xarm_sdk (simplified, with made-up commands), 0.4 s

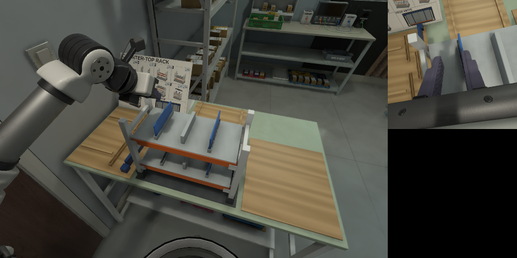R 698 100 1172, 61 -29 -74, -36 -93 7, 28. Base. Head -2 45. Camera 251 -3 1471, 71 -3 -70, -4 -100 0
arm.set_servo_cartesian([697.8, 100.0, 1172.0, 174.8, -42.0, -17.8])
arm.set_gripper_position(217)
base.move(0.0, 0.0, 0.0)
head.move(-2.3, 44.8)

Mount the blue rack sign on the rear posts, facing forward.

arm.set_servo_cartesian([746.3, 178.6, 1124.2, 172.3, -40.6, -16.7])
base.move(-0.1, -0.1, 0.0)
head.move(-2.3, 44.9)
